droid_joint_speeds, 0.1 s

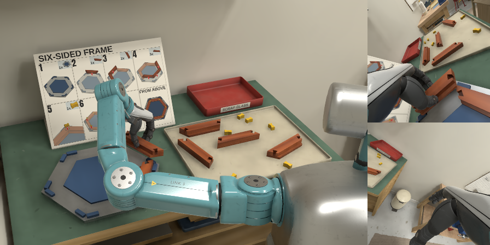R joints 166 68 -80 110 109 -115 47, 371 -333 300, 0 0 -100, 100 0 0, 96, tips 15 -12 123, 21 106 124, 4 106 125. L joints 95 87 -56 83 111 -89 -42, 476 519 70, -5 3 -100, -74 67 6, 23, tips 15 -28 124, 21 -66 125, 5 -67 125. Torso joints 143. Base. Camera -648 448 891, 83 -4 -56, -3 -100 3

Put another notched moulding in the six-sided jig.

[0.00, 0.00, 0.00, 0.00, 0.00, 0.00, 0.00, 0.00, 0.000, 0.000, 0.000, 0.000, 0.000, 0.000, 0.000, 0.000, 0.000, -0.04, -0.03, 0.00, -0.26, -0.05, -0.01, -0.17, 0.92, 0.000, 0.000, 0.000, 0.000, 0.000, 0.000, 0.000, 0.000, 0.000, 0.000, 0.000, 0.000, 0.00]
